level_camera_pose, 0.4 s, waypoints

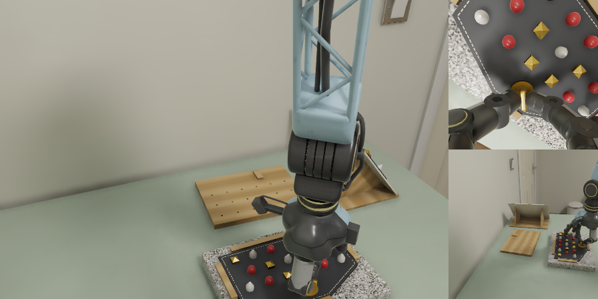R 145 568 520, 5 99 11, 47 -12 87, 3, tips 0 -14 174, 30 95 176, 0 12 178, -30 95 176. Camera 640, 0 52 86, 100 0 0
R536642380505599511547488587003t500500500i500500500m500500500r500500500

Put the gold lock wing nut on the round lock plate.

R536640380506599511554488584003t500499500
